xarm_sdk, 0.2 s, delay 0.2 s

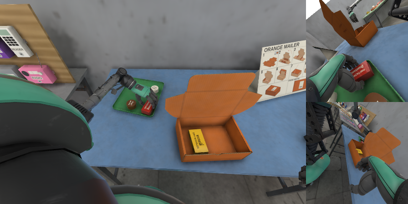R 381 -311 132, 0 20 -98, 3 98 20, 57, tips 15 11 124, 21 83 125, 4 83 125, -13 84 122, -27 86 109. L 464 334 28, 5 -29 -96, -15 94 -29, 53, tips 15 -16 124, 21 -84 126, 4 -84 125, -13 -86 121, -27 -87 109. Base. Head 33 46. Camera 88 43 581, 55 38 -74, 54 -84 -3
right.set_servo_cartesian([380.7, -311.3, 132.2, 168.4, -0.6, 178.4])
right.set_gripper_position(506)
right.move_thumb(15.0, 10.9, 124.0)
right.move_index(20.5, 83.2, 125.3)
right.move_middle(4.1, 82.9, 125.2)
right.move_ring(-12.7, 83.9, 121.8)
right.move_little(-27.3, 85.7, 108.9)
left.set_servo_cartesian([463.9, 333.7, 27.8, -162.9, 0.2, -171.1])
left.set_gripper_position(467)
left.move_thumb(15.4, -15.9, 124.1)
left.move_index(21.2, -83.6, 125.6)
left.move_middle(4.0, -83.8, 125.2)
left.move_ring(-12.7, -85.6, 121.4)
left.move_little(-27.2, -87.3, 109.2)
base.move(0.0, 0.0, 0.0)
head.move(32.6, 45.7)

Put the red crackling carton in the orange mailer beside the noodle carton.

right.set_servo_cartesian([381.2, -311.1, 132.2, 168.5, -0.6, 178.4])
right.set_gripper_position(507)
right.move_thumb(15.1, 10.6, 124.1)
right.move_index(20.5, 82.5, 125.4)
right.move_middle(4.1, 83.2, 125.2)
right.move_ring(-12.7, 84.6, 121.8)
right.move_little(-27.5, 86.2, 109.4)
left.set_servo_cartesian([463.5, 333.6, 24.6, -162.6, 0.1, -171.1])
left.set_gripper_position(603)
left.move_thumb(14.3, -1.9, 124.1)
left.move_index(21.3, -84.5, 125.6)
left.move_middle(4.0, -84.2, 125.2)
left.move_ring(-12.7, -85.3, 121.4)
left.move_little(-27.2, -87.3, 109.4)
base.move(0.0, -0.1, 0.0)
head.move(32.5, 45.7)
